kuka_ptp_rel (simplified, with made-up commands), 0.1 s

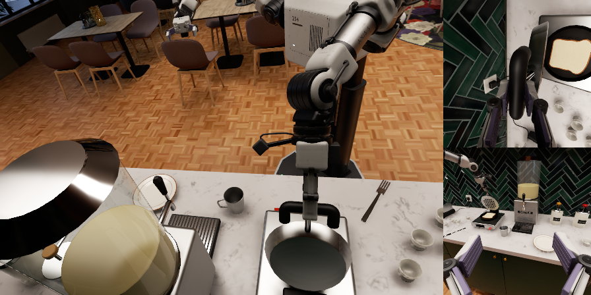R joints 163 53 114 56 -45 48, 546 -282 422, 49 87 -7, 87 -49 2, 96. L joints 138 26 67 -48 -44 -39, 703 564 338, 39 39 -83, -59 -59 -55, 21. Torso joints 767. Camera 925 756 789, -28 -68 -68, -83 53 -19

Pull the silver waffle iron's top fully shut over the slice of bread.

R: PTP_REL {A1 -0.06, A2 -0.05, A3 -0.04, A4 0.04, A5 -0.06, A6 -0.02}
L: PTP_REL {A1 2.32, A2 -0.02, A3 7.84, A4 -11.21, A5 2.71, A6 12.42}
L: GRIP(14.2)
